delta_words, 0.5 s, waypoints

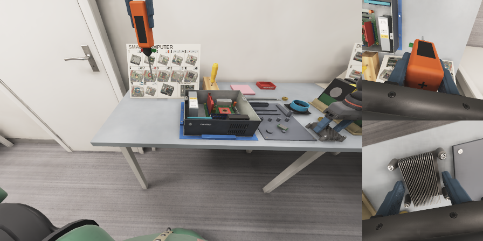R 612 367 354, 0 100 0, -100 0 3, 66. L -114 21 462, 1 100 0, -99 1 16, 42. Base. Camera 394, 0 66 75, 100 0 0

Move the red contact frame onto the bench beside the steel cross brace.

R left 35 up 56 away 12 tipaway 0 L up 1 tipaway 0 close 10 B500500500
